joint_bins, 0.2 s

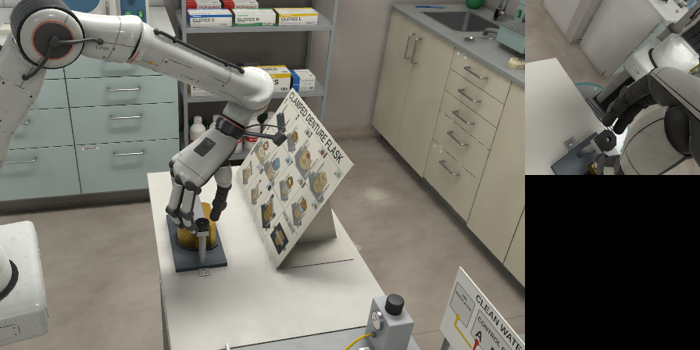R joints -5 29 89 -49 121 127, 523 -9 129, -1 1 -100, -96 -29 1, 42, tips 20 35 177, 33 98 178, 9 98 178, -14 58 89, -31 56 79. Torso joints 522. Base. Camera 225 -909 824, 37 77 -52, 91 -40 6

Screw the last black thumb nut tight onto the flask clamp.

125 119 130 117 138 114 78 128 128 128 128 128 128 128 128 128 128 128 130 128 128 129 128 128 128 128
